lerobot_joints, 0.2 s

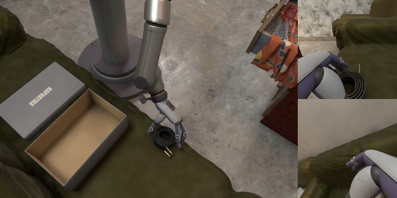R joints -16 23 130 28 -40 42, 555 -144 554, 61 66 -45, 70 -71 -10, 106, tips 16 -12 136, 28 115 137, 5 116 138, -18 116 134. L joints 4 104 44 51 -37 -2, 693 195 29, 52 -25 -82, -50 -87 -5, 106, tips 17 12 136, 28 -115 137, 5 -116 138, -18 -116 134. Camera 1006 91 907, -48 6 -87, 10 99 1
{"right_j1.pos": -16.4, "right_j2.pos": 22.8, "right_j3.pos": 130.3, "right_j4.pos": 28.4, "right_j5.pos": -40.2, "right_j6.pos": 41.9, "right_grip.pos": 100, "right_thumb_x.pos": 16.4, "right_thumb_y.pos": -12.1, "right_thumb_z.pos": 135.7, "right_index_x.pos": 28.4, "right_index_y.pos": 114.7, "right_index_z.pos": 137.3, "right_middle_x.pos": 5.5, "right_middle_y.pos": 115.8, "right_middle_z.pos": 137.9, "right_ring_x.pos": -17.6, "right_ring_y.pos": 115.8, "right_ring_z.pos": 133.9, "left_j1.pos": 3.9, "left_j2.pos": 103.6, "left_j3.pos": 43.9, "left_j4.pos": 51.1, "left_j5.pos": -36.8, "left_j6.pos": -2.0, "left_grip.pos": 100, "left_thumb_x.pos": 16.6, "left_thumb_y.pos": 12.4, "left_thumb_z.pos": 135.6, "left_index_x.pos": 28.4, "left_index_y.pos": -114.9, "left_index_z.pos": 137.3, "left_middle_x.pos": 5.5, "left_middle_y.pos": -115.6, "left_middle_z.pos": 137.8, "left_ring_x.pos": -17.6, "left_ring_y.pos": -115.7, "left_ring_z.pos": 133.6}

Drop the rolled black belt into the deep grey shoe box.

{"right_j1.pos": -16.4, "right_j2.pos": 22.8, "right_j3.pos": 130.3, "right_j4.pos": 28.3, "right_j5.pos": -40.2, "right_j6.pos": 41.9, "right_grip.pos": 100, "right_thumb_x.pos": 16.4, "right_thumb_y.pos": -12.1, "right_thumb_z.pos": 135.7, "right_index_x.pos": 28.4, "right_index_y.pos": 114.7, "right_index_z.pos": 137.3, "right_middle_x.pos": 5.5, "right_middle_y.pos": 115.7, "right_middle_z.pos": 137.9, "right_ring_x.pos": -17.6, "right_ring_y.pos": 115.8, "right_ring_z.pos": 133.9, "left_j1.pos": 3.9, "left_j2.pos": 104.2, "left_j3.pos": 42.9, "left_j4.pos": 51.4, "left_j5.pos": -36.6, "left_j6.pos": -2.4, "left_grip.pos": 100, "left_thumb_x.pos": 16.5, "left_thumb_y.pos": 12.1, "left_thumb_z.pos": 135.8, "left_index_x.pos": 28.4, "left_index_y.pos": -114.9, "left_index_z.pos": 137.3, "left_middle_x.pos": 5.5, "left_middle_y.pos": -115.6, "left_middle_z.pos": 137.8, "left_ring_x.pos": -17.4, "left_ring_y.pos": -115.7, "left_ring_z.pos": 133.6}
